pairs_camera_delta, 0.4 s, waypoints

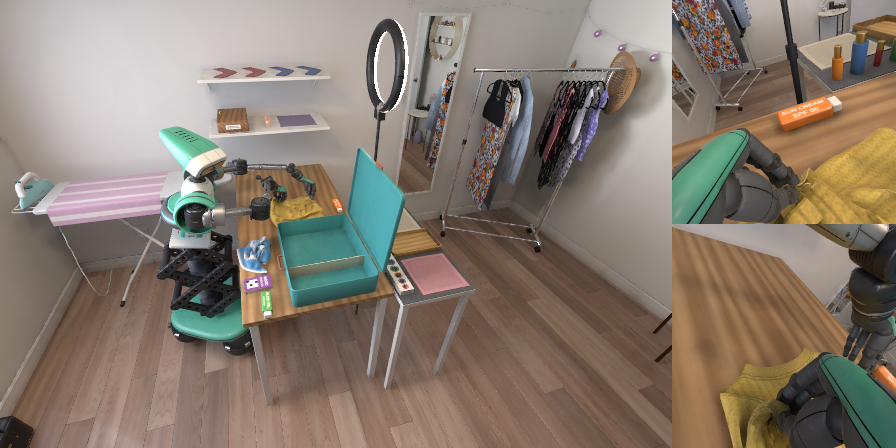R -374 -162 2038, -12 74 66, 59 -49 64, 0, tips 10 44 121, 20 53 125, 2 53 128, -13 47 121, -27 49 109. L -165 -188 2082, 11 97 21, -95 17 -26, 0, tips 17 -41 125, 24 -54 127, 8 -51 126, -13 -47 121, -28 -49 109. Base. Camera 1895, 2 -82 -58

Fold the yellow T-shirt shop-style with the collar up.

R: position x=+0 y=-3 z=-3 rotation rx=-0.5 ry=+0.5 rz=+0.1 thumb thumb_x=+9 thumb_y=+30 thumb_z=-17 index index_x=-1 index_y=-20 index_z=-10 middle middle_x=+4 middle_y=-18 middle_z=-10 ring ring_x=+0 ring_y=+0 ring_z=+0 little little_x=+0 little_y=+0 little_z=+0 | L: position x=+0 y=-3 z=-4 rotation rx=+0.5 ry=-0.1 rz=+0.2 grip=+1 thumb thumb_x=+4 thumb_y=-40 thumb_z=-23 index index_x=-6 index_y=+27 index_z=-12 middle middle_x=-2 middle_y=+13 middle_z=-8 ring ring_x=+0 ring_y=+0 ring_z=+1 little little_x=+0 little_y=-1 little_z=+0 | base forward=+0 left=+0 turn_left=+0.0
